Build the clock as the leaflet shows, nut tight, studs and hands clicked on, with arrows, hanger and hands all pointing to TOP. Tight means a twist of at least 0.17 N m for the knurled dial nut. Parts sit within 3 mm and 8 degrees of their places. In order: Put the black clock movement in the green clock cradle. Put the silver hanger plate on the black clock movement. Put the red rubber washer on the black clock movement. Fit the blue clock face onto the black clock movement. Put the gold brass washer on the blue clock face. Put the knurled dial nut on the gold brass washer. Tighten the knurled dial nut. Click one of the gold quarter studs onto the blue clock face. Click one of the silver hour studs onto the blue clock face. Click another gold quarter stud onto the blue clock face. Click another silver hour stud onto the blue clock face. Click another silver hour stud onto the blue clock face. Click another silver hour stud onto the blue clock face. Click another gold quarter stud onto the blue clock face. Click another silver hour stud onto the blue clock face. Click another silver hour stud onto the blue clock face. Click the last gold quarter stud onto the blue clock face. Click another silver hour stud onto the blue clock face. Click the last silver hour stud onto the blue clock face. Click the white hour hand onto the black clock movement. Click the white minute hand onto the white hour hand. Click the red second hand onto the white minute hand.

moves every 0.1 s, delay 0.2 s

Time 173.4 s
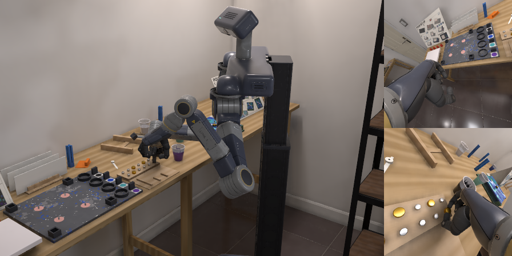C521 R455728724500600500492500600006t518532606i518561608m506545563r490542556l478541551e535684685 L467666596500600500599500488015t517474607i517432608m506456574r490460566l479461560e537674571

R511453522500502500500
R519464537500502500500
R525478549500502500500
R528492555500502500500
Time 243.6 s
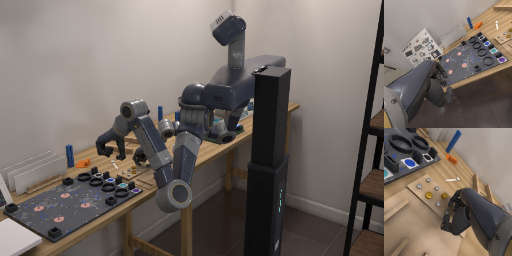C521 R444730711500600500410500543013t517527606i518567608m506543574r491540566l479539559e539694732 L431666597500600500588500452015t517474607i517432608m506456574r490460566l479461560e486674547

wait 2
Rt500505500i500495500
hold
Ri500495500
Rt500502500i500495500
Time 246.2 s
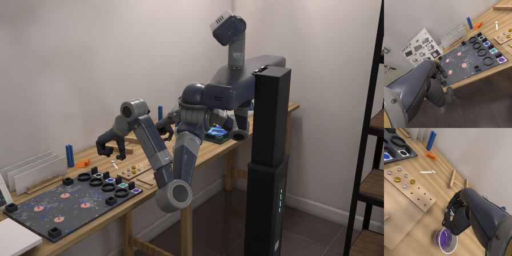C521 R466707733499600500410499543002t518534606i518557608m507544564r490542557l478541551e560693736 L431666597500600500588500452015t517474607i517432608m506456574r490460566l479461560e486674547

R546504547e535496486
R546504548e531494490
R546504548e527492494
R545505547e524491497
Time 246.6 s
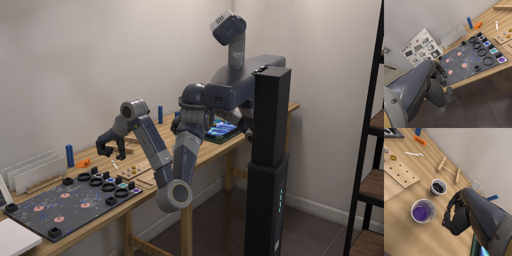C521 R488709756499600500410500543003t518534606i518557608m507545563r490543556l478542551e579694728 L431666597500600500588500452015t517474607i517432608m506456574r490460566l479461560e486674547

R545505547e518492498
R545504547e503500496
R546503547e490507497
R545504546e485506503
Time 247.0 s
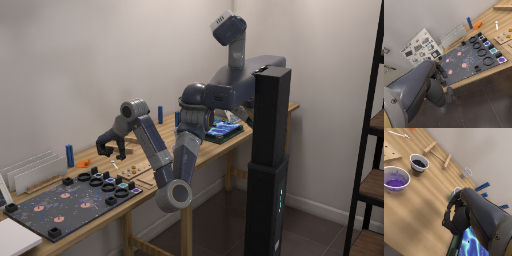C521 R508711778500600500410500543003t518534606i518557608m507545563r490543556l478542551e589690726 L431666597500600500588500452015t517474607i517432608m506456574r490460566l479461560e486674547

R545505546e485502510
R545505546e486498517
R545505546e493491523
R545504546
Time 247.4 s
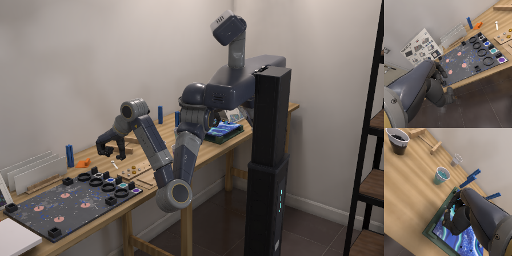C521 R528713799499600499410500543003t518534606i518557608m507545563r490543556l478542551e584692727 L431666597500600500588500452015t517474607i517432608m506456574r490460566l479461560e486674547

R542504543
R537505537
R527509527
R514515513
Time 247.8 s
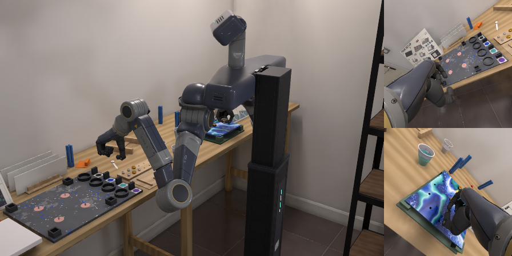C521 R547716819499600499410500543003t518534606i518557608m507545563r490543556l478542550e584685739 L431666597500600500588500452015t517474607i517432608m506456574r490460566l479461560e486674547

R505514504
hold
hold
hold
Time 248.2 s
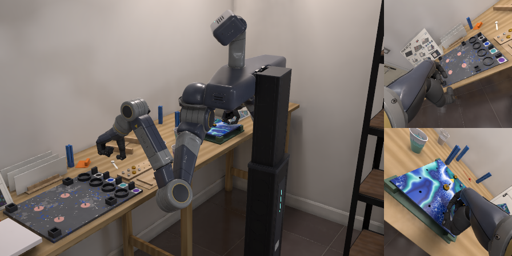C521 R554721827500600499410500543003t518534606i518557608m507545563r490543556l478542550e584681744 L431666597500600500588500452015t517474607i517432608m506456574r490460566l479461560e486674547

hold
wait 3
R500499498
hold
hold
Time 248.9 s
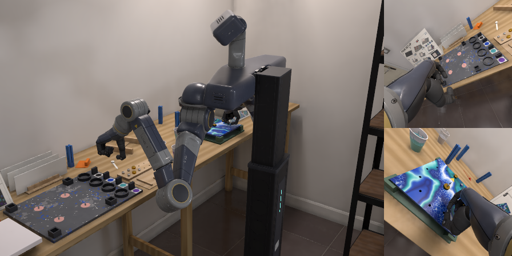C521 R554721827500600500410500543003t518534606i518557608m507545563r490543556l478542550e584681743 L431666597500600500588500452015t517474607i517432608m506456574r490460566l479461560e486674547

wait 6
R501501499
R502502499
R502503498
R501503499501500500500
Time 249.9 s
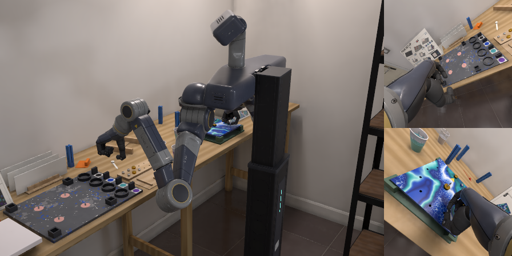C521 R554722826500600500410500543003t518534606i518557608m507545563r490543556l478542550e584681743 L431666597500600500588500452015t517474607i517432608m506456574r490460566l479461560e486674547

R500503499
R500502499
R501501499
hold
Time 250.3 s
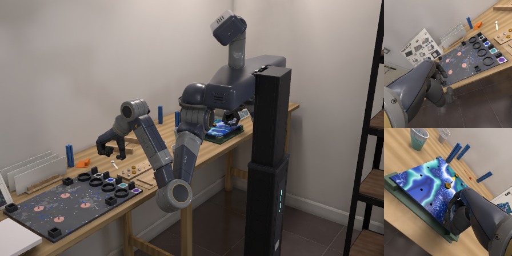C521 R555723826500600500410500543003t518534606i518557608m507545563r490543556l478542550e584682742 L431666597500600500588500452015t517474607i517432608m506456574r490460566l479461560e486674547

hold
R500502499
R500504499
R500504499
R501503499
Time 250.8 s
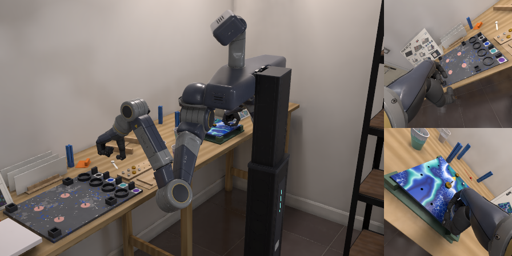C521 R555724826500600500410500543003t518534606i518557608m507545563r490543556l478542550e584682742 L431666597500600500588500452015t517474607i517432608m506456574r490460566l479461560e486674547

hold
hold
R500501500t499504499i501494497
R500499499t500501500i501498499
Rt500499500i500501500
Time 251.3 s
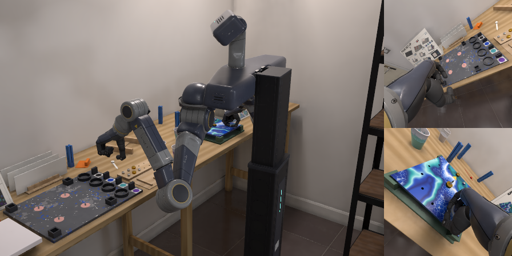C521 R555725826500600501410500543003t518534606i518557608m507545563r490543556l478542550e583682742 L431666597500600500588500452015t517474607i517432608m506456574r490460566l479461560e486674547

R500497499t500498500i499502500
R499486498t500496501i499504500
R495475494500499500500t500495501i499505500
R480479479500498500500t500491500i499511499m500499505r500500503l500498504e502507490
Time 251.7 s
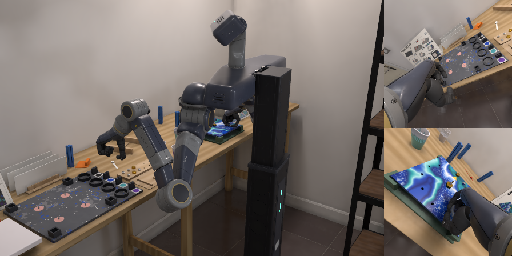C521 R554725826500600500410500543005t518532607i518558608m507545563r490543556l478542550e583682742 L431666597500600500588500452015t517474607i517432608m506456574r490460566l479461560e486674547

R464489464500497500500t499495500m500498507r500499504l500499503e497518479
R457494457500497500500t499498499m500498507r500498507l501498505
R455495456499497500500i500501500m500500506r500499504l501499502
R456496457499496501500t500500499m500500504r500500504l500500502
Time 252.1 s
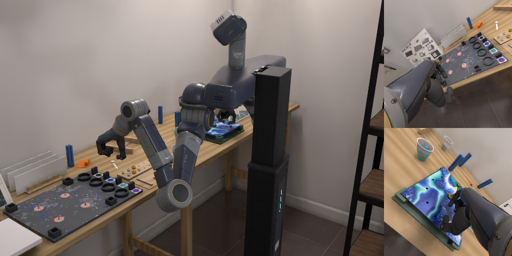C521 R546717818500600501409500541017t518524607i517568607m507544567r490542558l478541553e583686737 L431666597500600500588500452015t517474607i517432608m506456574r490460566l479461560e486674547

R456496457500496501500m500500503r500500502l500500502
R456496456500496500500r500500502e487513481
R456496456499496500500r500500502l501500502e488511484
R456496457499497500500l501500502e486510485
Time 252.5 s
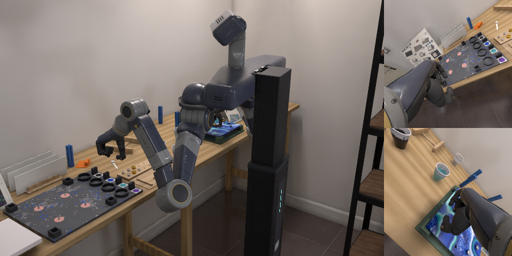C521 R525715798500600501407499536017t517524606i517569607m507543573r490541564l478540556e577695727 L431666597500600500588500452015t517474607i517432608m506456574r490460566l479461560e486674547

R456496457500497500500r500499501e486508487
R456496457500496501500
R456496457500496501500
R456496457500496500500
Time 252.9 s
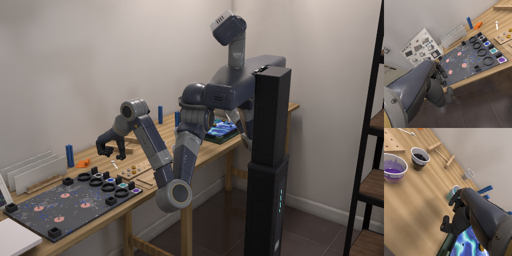C521 R505713779500600501405500531017t517524606i517569607m507543574r490541566l479540559e571699720 L431666597500600500588500452015t517474607i517432608m506456574r490460566l479461560e486674547

R456496457499497500500
R456496457499497501500e489498510
R456496457500496501500
R457495457500496500500
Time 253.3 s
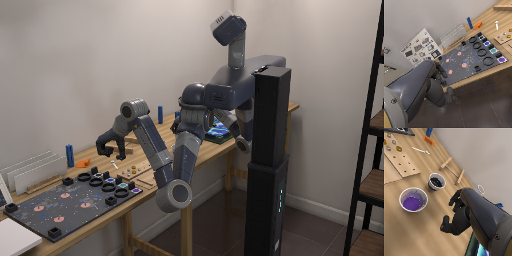C521 R485712760500600500403500526017t517524606i517569607m507543574r490540566l479540559e565701719 L431666597500600500588500452015t517474607i517432608m506456574r490460566l479461560e486674547

R456495457500497500500
R456496458500497501500
R457496457500496501500
R457496457500496501500e461485519
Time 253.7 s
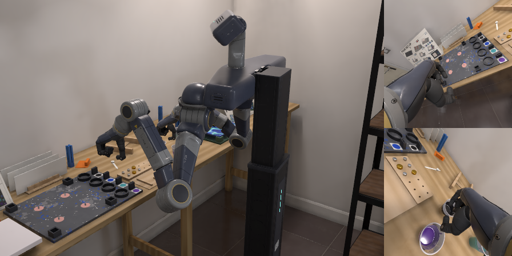C521 R465710741501600500402501521017t517524606i517569607m507543574r490540566l479540559e556698728 L431666597500600500588500452015t517474607i517432608m506456574r490460566l479461560e486674547

R456497458500497501500e457483515
R458504459500497501500e458486505
R461512462499497501500e464490497
R473525474499497501500e481497492
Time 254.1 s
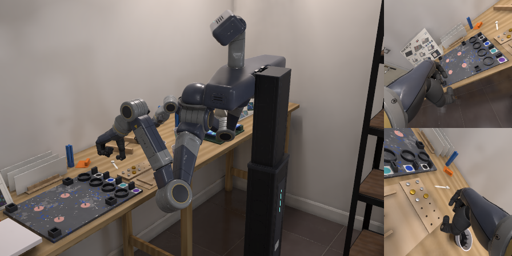C521 R445708721501600501401500515017t517524606i517569607m507543574r490540566l479540559e538691736 L431666597500600500588500452015t517474607i517432608m506456574r490460566l479461560e486674547

R487534487500498501500
R497532496500498501500
R501524501
R502513502
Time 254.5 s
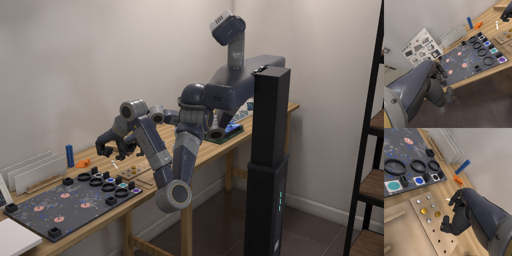C521 R432718709500600501401500511017t517524606i517569607m507543574r490540566l479540559e528690733 L431666597500600500588500452015t517474607i517432608m506456574r490460566l479461560e486674547

hold
hold
hold
hold
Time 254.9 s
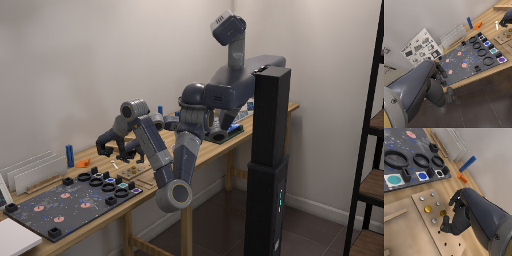C521 R432725709500600500400500510017t517524606i517569607m507543574r490540566l479540559e531691731 L431666597500600500588500452015t517474607i517432608m506456574r490460566l479461560e486674547

hold
R502500501
R502500502
hold
hold
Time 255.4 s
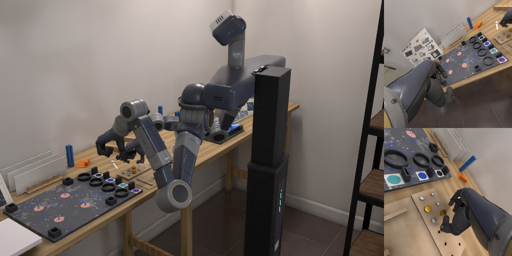C521 R432725709500600500400500510017t517524606i517569607m507543574r490540566l479540559e531692731 L431666597500600500588500452015t517474607i517432608m506456574r490460566l479461560e486674547

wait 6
R501507500
R501514499
R501514499
R501510500500501500500
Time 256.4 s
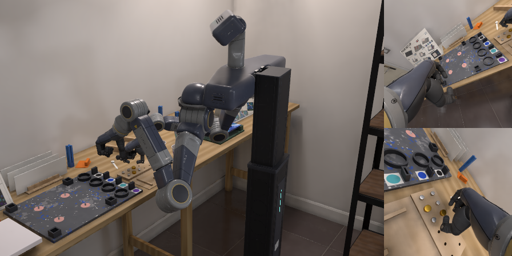C521 R432726709500600500400500510017t517524606i517569607m507543574r490540566l479540559e531692731 L431666597500600500588500452015t517474607i517432608m506456574r490460566l479461560e486674547

R502506500
hold
hold
hold
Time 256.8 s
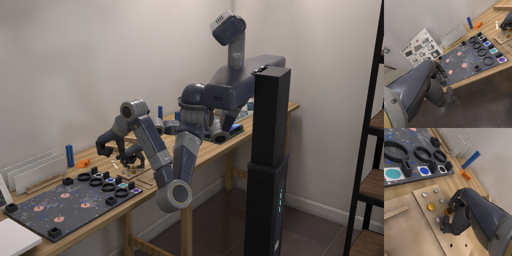C521 R432731709500600500401500511017t517524606i517569607m507543574r490540566l479540559e532693729 L431666597500600500588500452015t517474607i517432608m506456574r490460566l479461560e486674547

Rt500504500i500496500
Rt500505500
Ri500495500
Ri500495500
Rt500502500
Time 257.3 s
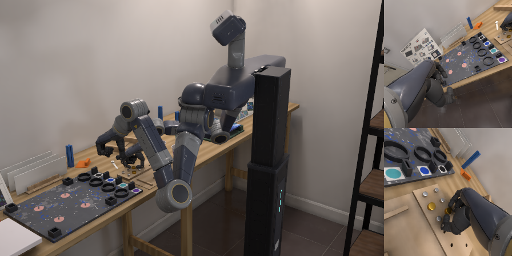C521 R432731709500600500401500511012t517528606i517566607m507543574r490540566l479540559e532693729 L431666597500600500588500452015t517474607i517432608m506456574r490460566l479461560e486674547

Ri500495500
Rt501503500i501495500
Rt500499500i500499500
Rt500502499i500499499m500500499r500500499
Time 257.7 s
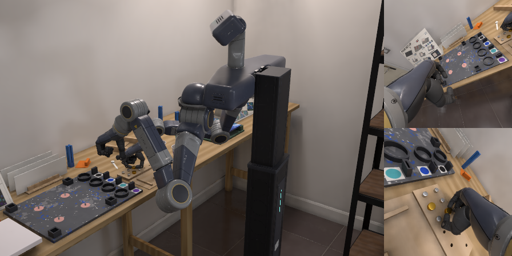C521 R432731709500600500401500511007t517530606i518561608m507543574r490540566l479540559e532693729 L431666597500600500588500452015t517474607i517432608m506456574r490460566l479461560e486674547

Rt501505497i501496497m500500497r500500497l500500497
R501499501
R501497501t500505498i501493497m500500497r500500497l501500497
R501492500t500505498m500500497r500500497l501501498
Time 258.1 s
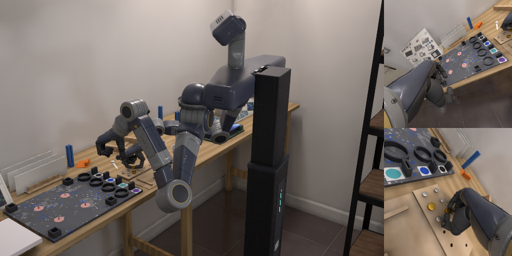C521 R432731709500600500401500511006t518531606i518561608m507543572r490540564l479540557e532693729 L431666597500600500588500452015t517474607i517432608m506456574r490460566l479461560e486674547

R501481500m500500497l501501498
R502469501500501500500m500500497r500500497l500500498e492492510
R508456507500502500500m500500497l500500498
R516449514499503500500m500500497r500501497l500500498
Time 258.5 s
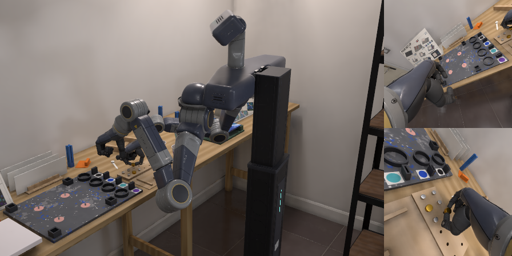C521 R432725709500600500401500511006t518532606i518561608m507543568r490540561l479540555e531692730 L431666597500600500588500452015t517474607i517432608m506456574r490460566l479461560e486674547

R530459526499504500500
R542476537500504499500m500501498r500501498l500501498
R548491542500503499500e541511500
R549501543500503499500e546514492
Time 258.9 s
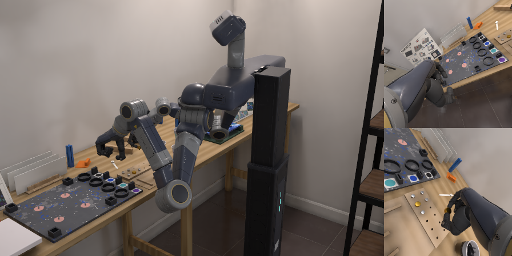C521 R441707717499600500401499516006t518532606i518561608m507543565r490541558l479540552e533690735 L431666597500600500588500452015t517474607i517432608m506456574r490460566l479461560e486674547

R550505543500504499500m500501499r500502499e544515482
R550505543500504499500e539514476
R549504543500503500500e532511474
R549505544500503500500e525509475
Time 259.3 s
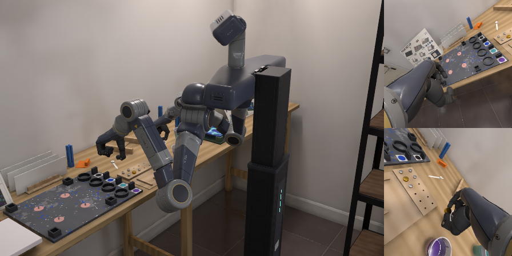C521 R463707736500600500402500522006t518532606i518561608m507545563r490542556l478541551e552696731 L431666597500600500588500452015t517474607i517432608m506456574r490460566l479461560e486674547

R550505544500504499500e519506478
R550505543500504499500e515503484
R549505543500504499500
R549505543500504499500
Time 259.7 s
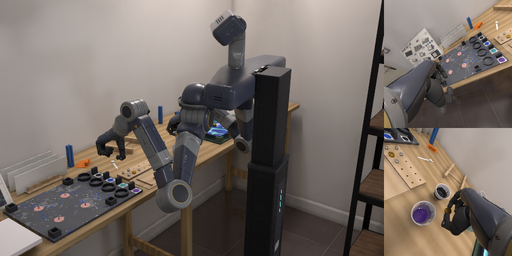C521 R484709756499600500404500527007t518532606i518561608m507545563r490543556l478541551e564701719 L431666597500600500588500452015t517474607i517432608m506456574r490460566l479461560e486674547

R549504543500503500500
R549504543500503500500
R549504543501504499500e516493512
R549504543501504499500e513493514
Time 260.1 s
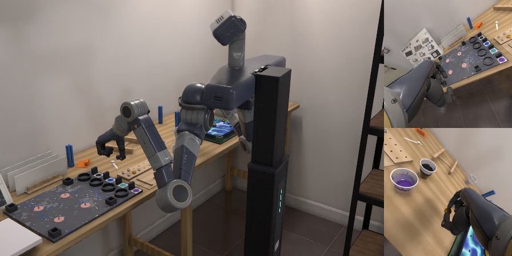C521 R506711775499600499405500532007t518532606i518561608m507545563r490543556l478541551e569701716 L431666597500600500588500452015t517474607i517432608m506456574r490460566l479461560e486674547

R549504542500504500500e509492516
R548504542500504500500
R548504542500504500500
R547504541500504500500
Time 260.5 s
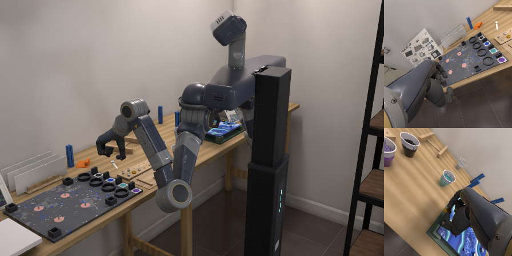C521 R527713794500600500407500537007t518532606i518561608m507545563r490543556l478541551e574698722 L431666597500600500588500452015t517474607i517432608m506456574r490460566l479461560e486674547

R542504536501503499500
R535506530501503499500t499505498
R522512518
R509516507
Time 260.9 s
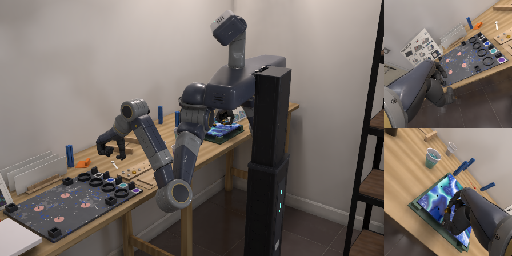C521 R547715811500600500409500542007t518532606i518561608m507545563r490543556l478541551e580691732 L431666597500600500588500452015t517474607i517432608m506456574r490460566l479461560e486674547

R502511501501501500500
hold
R501499499
hold
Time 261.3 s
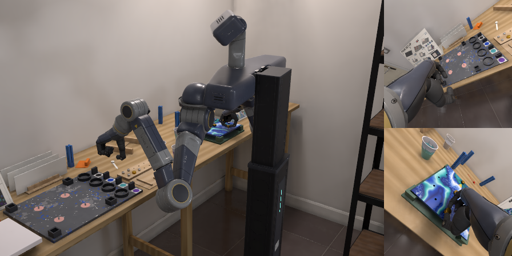C521 R550721815500600500410500544006t517532607i518561608m507545563r490543556l478541551e581690734 L431666597500600500588500452015t517474607i517432608m506456574r490460566l479461560e486674547

hold
hold
R500500499
R499500498
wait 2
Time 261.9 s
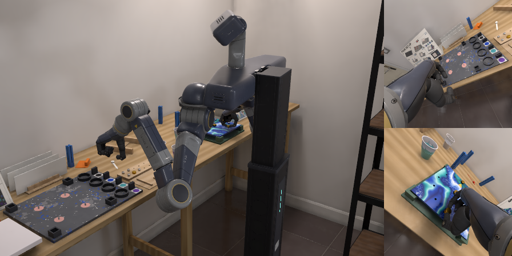C521 R551721815500600500410500544006t517532607i518561608m507545563r490543556l478541551e581690733 L431666597500600500588500452015t517474607i517432608m506456574r490460566l479461560e486674547

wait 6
R501502500
R501504501
R501505501500499500500
R501504500
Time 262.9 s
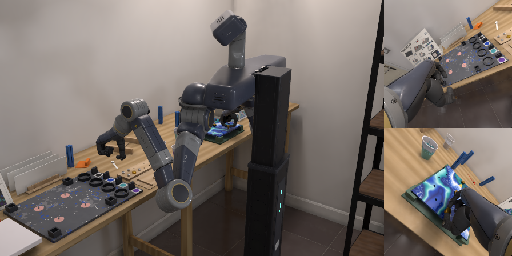C521 R550721815500600500410500544006t517532607i518561608m507545563r490543556l478541551e581690733 L431666597500600500588500452015t517474607i517432608m506456574r490460566l479461560e486674547

R500503499
R500502499
R501501499
hold
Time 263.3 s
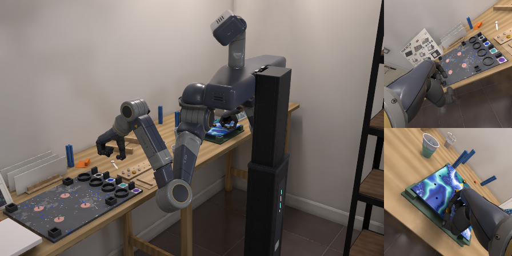C521 R550723815500600500410500543006t517532607i518561608m507545563r490543556l478541551e581690733 L431666597500600500588500452015t517474607i517432608m506456574r490460566l479461560e486674547

hold
hold
R500501500i502492496
R500503499
R501504499
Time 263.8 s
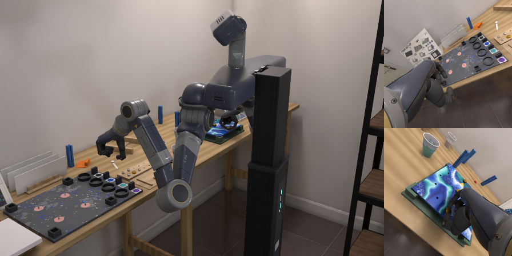C521 R550724815500600500410500543006t517532607i518561608m507545563r490543556l478541551e581690733 L431666597500600500588500452015t517474607i517432608m506456574r490460566l479461560e486674547

R501504499
hold
hold
R501501499499500500500t500504498i501494497
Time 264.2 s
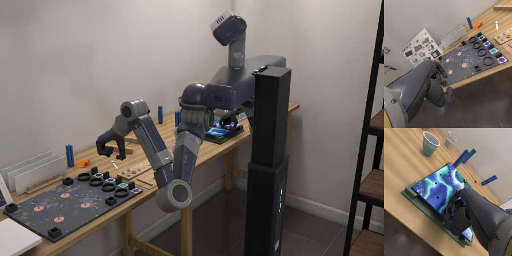C521 R550725815500600500410500543006t517532606i519561608m507545563r490543556l478541551e580690733 L431666597500600500588500452015t517474607i517432608m506456574r490460566l479461560e486674547

R501499499t500501499i500498499
Rt500499500i500501500
R500497499t500497501i500502500e504498500
R499486497t500496502i500503500
